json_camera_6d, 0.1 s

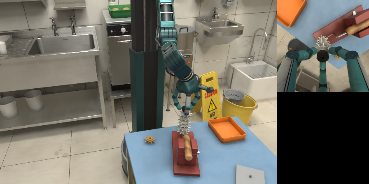R 201 71 987, 2 87 50, -91 23 -36, 36, tips 0 -26 153, 23 13 152, -23 13 153. Base. Camera 1591, -2 -86 -50
{"arm": {"position": [0.201, 0.071, 0.987], "rotation": [0.423, 0.447, -0.788, -0.906, 0.226, -0.358], "gripper": 0.036, "thumb": [0.000, -0.026, 0.153], "index": [0.023, 0.013, 0.152], "middle": [-0.023, 0.013, 0.153]}, "base": [0.000, 0.000, 0.000]}

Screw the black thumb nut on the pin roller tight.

{"arm": {"position": [0.201, 0.071, 0.987], "rotation": [0.418, 0.450, -0.789, -0.908, 0.223, -0.354], "gripper": 0.026, "thumb": [0.000, -0.021, 0.153], "index": [0.019, 0.011, 0.152], "middle": [-0.018, 0.010, 0.153]}, "base": [0.000, 0.000, 0.000]}
